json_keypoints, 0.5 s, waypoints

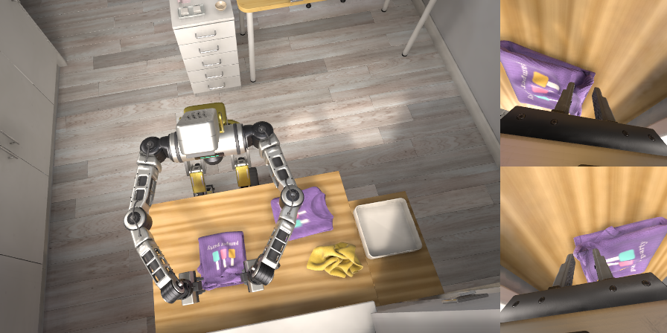R 578 -100 65, -12 30 -94, -99 -4 12, 34. L 571 79 66, -9 -31 -94, 99 5 -12, 34. Base. Camera 723 132 1459, -40 2 -91, 14 99 -4
{"right": {"points": [592.5, -136.3, 177.9, 604.4, -98.8, 61.3, 550.7, -101.1, 67.7]}, "left": {"points": [581.9, 116.4, 179.7, 597.6, 80.2, 63.2, 543.6, 77.3, 69.6]}, "base": [0.0, 0.0, 0.000]}

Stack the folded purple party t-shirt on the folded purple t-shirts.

{"right": {"points": [555.4, -139.1, 207.3, 580.6, -100.3, 92.1, 517.6, -103.1, 94.7]}, "left": {"points": [541.3, 116.1, 207.3, 571.1, 80.1, 92.3, 507.9, 77.1, 94.3]}, "base": [-0.4, 0.0, 0.000]}
